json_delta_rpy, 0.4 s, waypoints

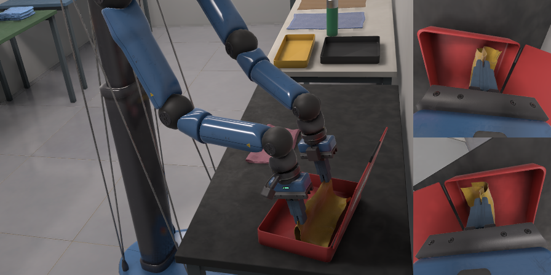R 601 -303 87, 23 -1 -97, -97 5 -23, 2. L 612 -99 85, 23 -1 -97, 97 -6 23, 2. Base. Camera 934 -1309 923, -44 76 -48, 89 44 -11

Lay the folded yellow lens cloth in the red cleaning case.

{"right": {"position": {"x": -49.6, "y": 2.2, "z": -47.0}, "rotation": {"roll": 0.4, "pitch": 9.4, "yaw": 0.1}, "grip": 0.00}, "left": {"position": {"x": -49.7, "y": 3.1, "z": -45.7}, "rotation": {"roll": 0.5, "pitch": 9.3, "yaw": 0.1}, "grip": 0.00}, "base": {"forward": 0.0, "left": 0.1, "turn_left": 0.0}}
